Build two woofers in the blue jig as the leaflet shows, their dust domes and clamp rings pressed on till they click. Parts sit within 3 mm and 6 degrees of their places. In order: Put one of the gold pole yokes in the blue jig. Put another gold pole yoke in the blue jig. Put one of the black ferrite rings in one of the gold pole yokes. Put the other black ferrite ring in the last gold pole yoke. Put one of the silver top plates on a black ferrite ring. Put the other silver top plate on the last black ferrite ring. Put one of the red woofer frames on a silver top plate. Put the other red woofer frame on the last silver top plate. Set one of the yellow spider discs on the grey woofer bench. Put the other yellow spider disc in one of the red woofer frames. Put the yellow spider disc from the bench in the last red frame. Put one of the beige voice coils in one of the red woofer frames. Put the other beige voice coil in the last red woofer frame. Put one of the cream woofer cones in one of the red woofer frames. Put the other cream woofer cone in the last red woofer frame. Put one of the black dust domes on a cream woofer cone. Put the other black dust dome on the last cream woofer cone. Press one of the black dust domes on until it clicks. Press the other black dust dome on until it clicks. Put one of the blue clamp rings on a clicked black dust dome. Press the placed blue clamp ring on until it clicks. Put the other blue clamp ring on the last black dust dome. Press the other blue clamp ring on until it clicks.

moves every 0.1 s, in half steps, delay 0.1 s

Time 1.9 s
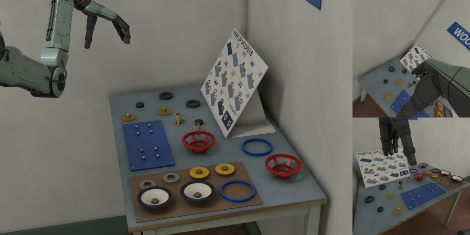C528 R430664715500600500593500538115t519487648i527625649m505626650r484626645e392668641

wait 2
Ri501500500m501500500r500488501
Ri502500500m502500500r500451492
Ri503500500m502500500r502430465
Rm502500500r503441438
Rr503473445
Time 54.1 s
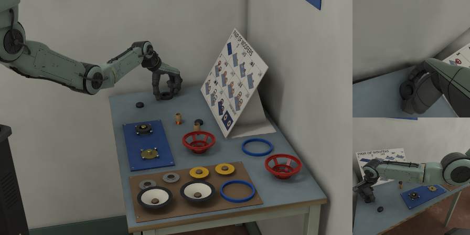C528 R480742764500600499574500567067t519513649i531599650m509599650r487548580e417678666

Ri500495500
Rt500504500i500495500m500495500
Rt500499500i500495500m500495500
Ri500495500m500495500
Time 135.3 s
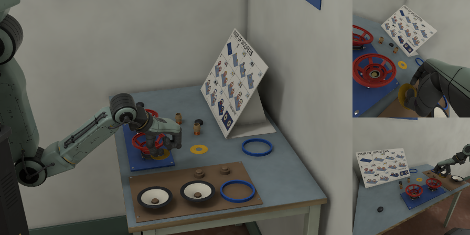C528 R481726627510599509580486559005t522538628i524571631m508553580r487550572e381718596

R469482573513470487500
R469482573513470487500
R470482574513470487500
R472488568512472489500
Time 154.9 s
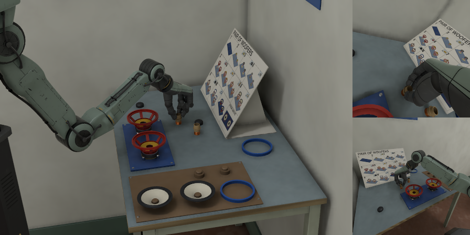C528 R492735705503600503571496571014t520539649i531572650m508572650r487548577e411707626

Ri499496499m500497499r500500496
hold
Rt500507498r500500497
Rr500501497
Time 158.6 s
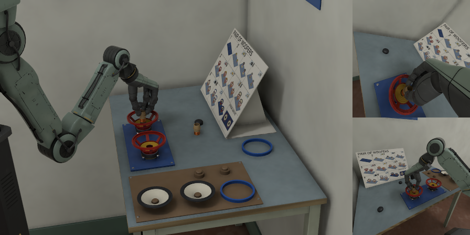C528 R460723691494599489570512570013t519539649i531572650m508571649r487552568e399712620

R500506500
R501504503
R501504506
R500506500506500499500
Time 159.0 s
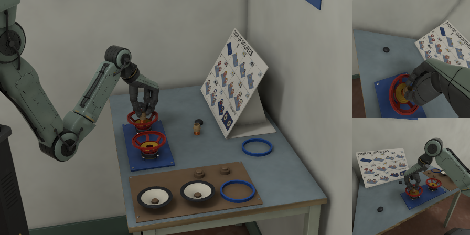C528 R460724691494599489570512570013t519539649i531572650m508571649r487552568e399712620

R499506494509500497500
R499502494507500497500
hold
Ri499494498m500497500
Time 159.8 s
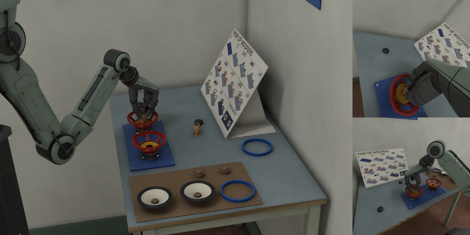C528 R460725691496600493570508571013t519539649i531571650m508571650r487552568e397713618

hold
R498506499
R498512499
R498512499
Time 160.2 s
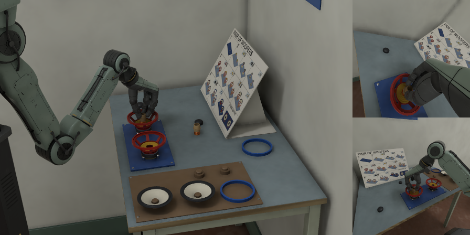C528 R460727691496600493570508571013t519539649i531571650m508571650r487552568e396714617

R498506499503500499500
R500502500506500499500
R501502498507500497500
R499504494509500497500
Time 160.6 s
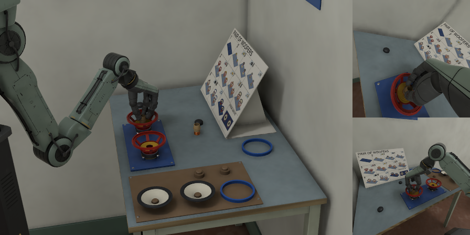C528 R460727691497600496570505571013t519539649i531571650m508571650r487552568e394714615

R497504493511500495500
R498504496
R498504499503500499500
hold
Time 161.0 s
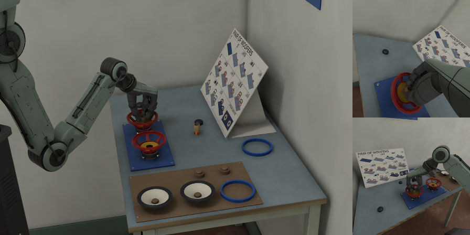C528 R460728690499600502570499571013t519539649i531571650m508571650r487552568e392715611

R500502500
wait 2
R500494500500500500500
R500486500503500499500
R500482500
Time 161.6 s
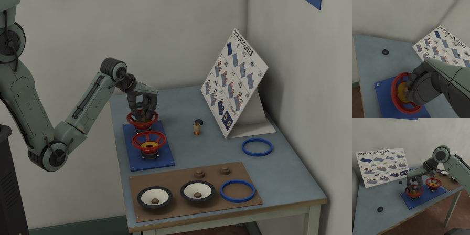C528 R460727690499600502570499571013t519539649i531571650m508571650r487552568e392715611

R499482497503500499500m500497497
R500480500
R500484500503500499500
R500490500
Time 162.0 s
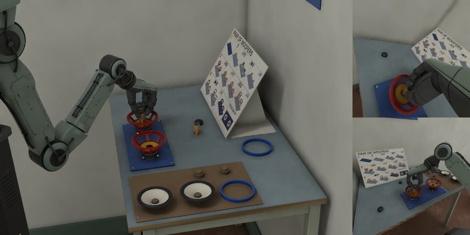C528 R460722690500600504570497571013t519539649i531571650m508571649r487552568e393715612

hold
hold
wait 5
Rm500497500
hold
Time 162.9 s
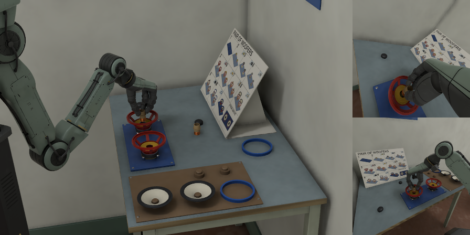C528 R460722690500600505570497571013t519539649i531571650m508571649r487552568e393715612

hold
R502502501499500504500
R503502502498500511500
R504502501497500512500
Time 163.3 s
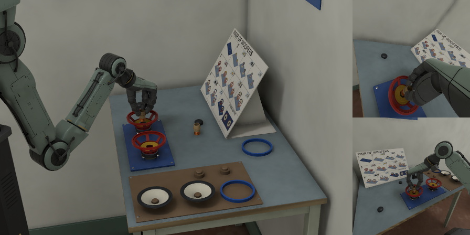C528 R460722690497600505570499571013t519539649i531571650m508571650r487552568e394715613

R506502502497500512500
R504502501497500512500
R504502501496500514500
R504502501496500514500
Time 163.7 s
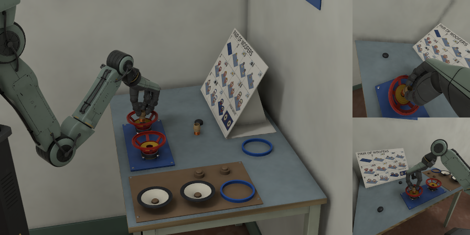C528 R460723690486599501570509571013t519539649i531571650m508571650r487552568e399713616

R504502501498500511500
R502504501498500506500
R502506501
R502504501
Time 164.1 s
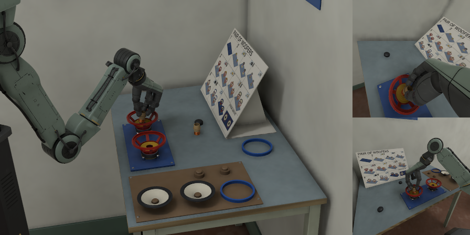C528 R461724690481598500569514571013t519539649i531571650m508571650r487552568e401712618

R504504501
R500504500502502494500
R496506499504500491500
R494504498503500492500
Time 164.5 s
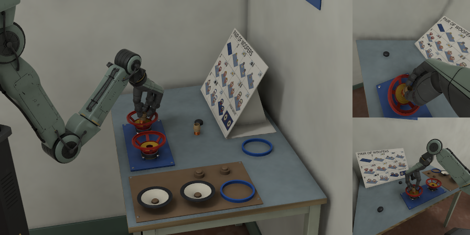C528 R461725690484599501570510571013t519539649i531571650m508571650r487552568e399713616

hold
hold
hold
R500508500
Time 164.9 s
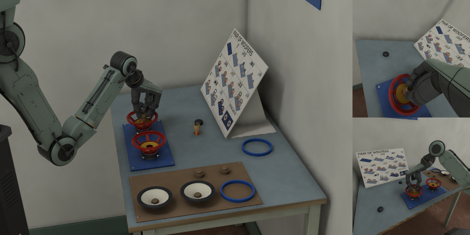C528 R461725690486599502570509570013t519539649i531571650m508571650r487552568e398713616

R498514499
R498514499
R500508500
R500504500501500496500
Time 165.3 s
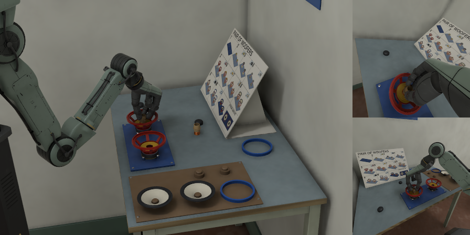C528 R461727690486599501570509570013t519539649i531571650m508571650r487552568e398714615

R498502499503500492500
R494502498502500489500t502509497
R494504498503500488500
R496504499
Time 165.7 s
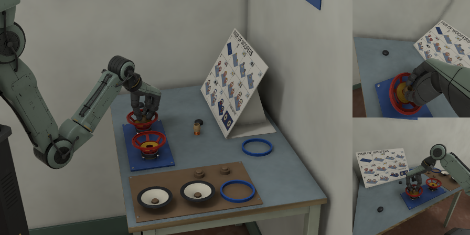C528 R460728690493600503571503571013t519539648i531571650m508571650r487552568e394715612

hold
hold
hold
hold
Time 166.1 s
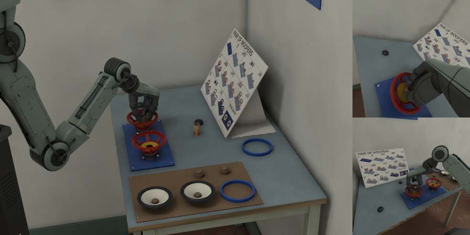C528 R460728690494600504571502571013t519539648i531571650m508571650r487552568e393715612

R497502501501500496500
R496506502501500491500
R497510501
R497512501
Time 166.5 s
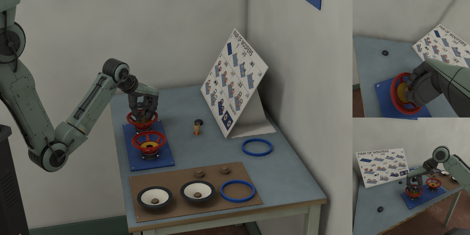C528 R460728690498600504571499570013t519539648i531571650m508571650r487552568e391715610

R499516502
R499516502
hold
hold
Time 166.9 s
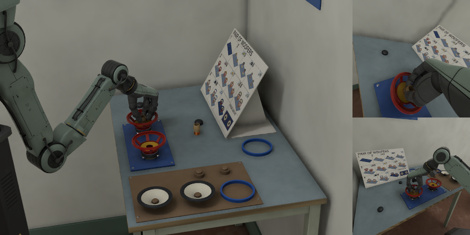C528 R460729690498600505571498570013t519540648i531571650m508571650r487552568e391716610

hold
R497502501
R497492501
R497482501
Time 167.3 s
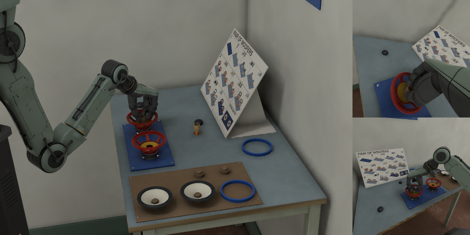C528 R460727690498600504571499570013t520539648i531571650m508571650r487552568e391716610

R499474502
R500472500
R500476500
R500486500
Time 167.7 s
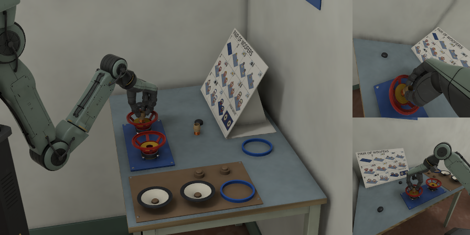C528 R460722690498600504571499570013t520539648i531571650m508571650r487552568e393715613

hold
hold
hold
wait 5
R498502499504500501500
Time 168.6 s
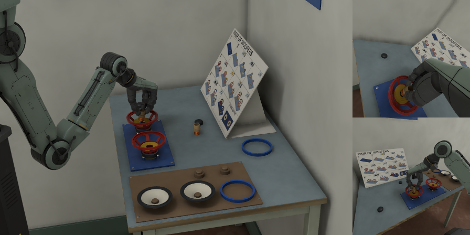C528 R460722690498600505571499571013t520539648i531571650m508571650r487552568e394715613

R498504496510500499500
R499506494511500498500
R499506494511502498500
R499506497
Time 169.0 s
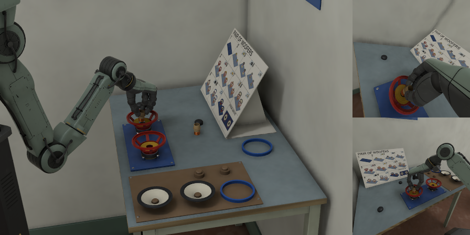C528 R459723689499599512571493570013t520539648i531571650m508571650r487552568e390716609

R498508499
R503506499
R505504496
R501506498496498495500
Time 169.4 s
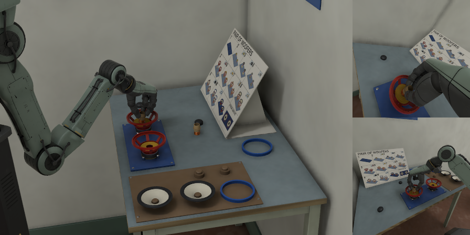C528 R460724689499599512571492570013t520539648i531571650m508571650r487552568e389716608

R496508502494498491500
hold
R499502502t501508498m500496498
hold
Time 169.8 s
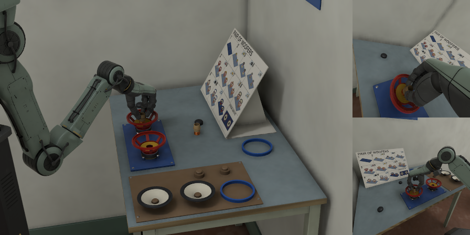C528 R460725689503599510570491570013t520539648i531571650m508571650r487552568e388716607

hold
hold
R500506500
R503512499
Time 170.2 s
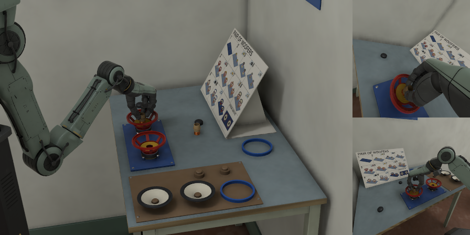C528 R460726689502599510570491570013t520539648i531571650m508571649r487552568e388716607

R503512499
R501508498498502499500
R500504500497502498500
R499500502494500494500
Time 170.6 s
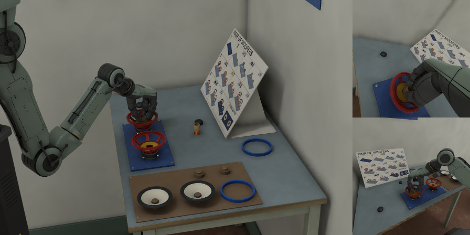C528 R460728689503600509571492570013t520539648i531571650m508571649r487552568e388716607

R496502502494498491500
R495504504492500490500
hold
R499502502
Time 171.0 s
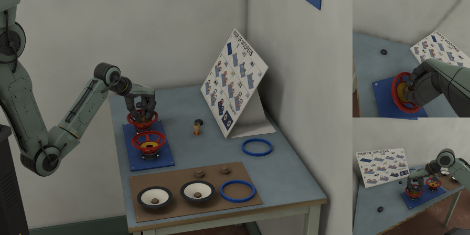C528 R460728689509599504570491570013t520539648i531571650m508571649r487552568e387716607

hold
hold
R500494500498500499500
R500486500
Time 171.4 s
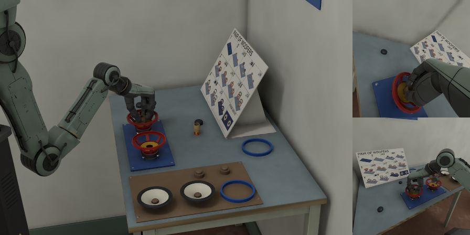C528 R460727689510599503570491570013t520539648i531571650m508571649r487552568e387716607

R499480502499500497500
R499480502498500496500
R500480500
R500480500498500499500
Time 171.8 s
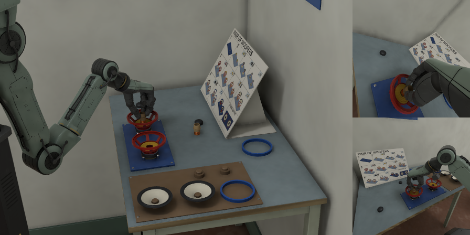C528 R459723690511599502570490571013t520539648i531571650m508571649r487552568e388716609

R500488500
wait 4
Rt500508498
hold
hold
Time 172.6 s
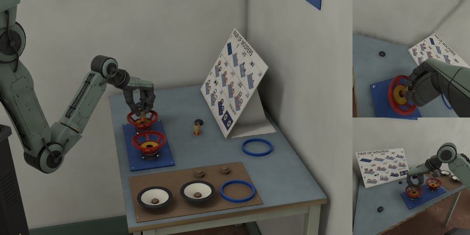C528 R460722690512599502570491571013t520539648i531571650m508571649r487552568e389716610

hold
R502502501497500505500
R503502502496500509500
R506504502497500512500
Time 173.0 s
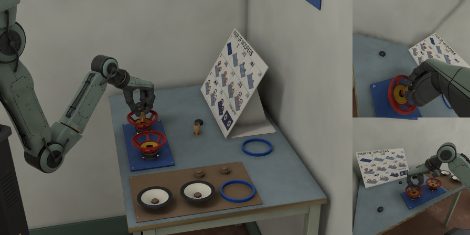C528 R460722690508600500571494571013t520539648i531571650m508571649r487552568e391715612

R506504502496500514500
R503502502496500514500
R503502502496500514500
R506502502497500512500
